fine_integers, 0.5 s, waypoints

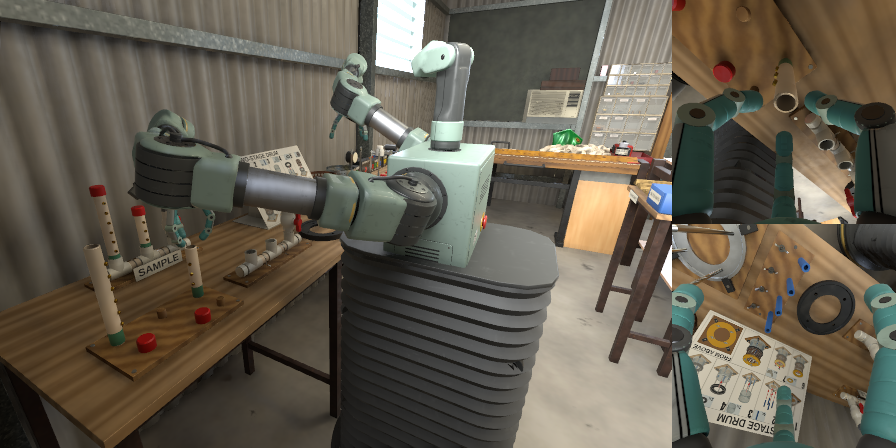R 463 -438 345, 0 0 -100, 0 100 0, 142, tips 0 -82 147, 71 41 147, -71 41 147. L 531 290 175, -1 0 -100, 99 -15 -1, 44, tips 0 30 147, 26 -15 146, -26 -15 147. Base. Camera -128 761 482, 45 -82 -35, -87 -49 0
46314,-43788,34494,-4,-31398,-6,14210,0,-8182,14668,7069,4080,14674,-7069,4080,14675,53102,28968,17494,-23834,-20416,67,4377,0,2981,14663,2608,-1503,14610,-2589,-1465,14653,0,0,0

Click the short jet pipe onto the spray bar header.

46312,-43752,34509,-2,-31405,-10,14210,0,-8180,14669,7068,4079,14675,-7068,4079,14675,53156,28811,14695,-23915,-20370,76,2180,0,2247,14496,1866,-1088,14399,-1788,-1047,14433,-16,8,1
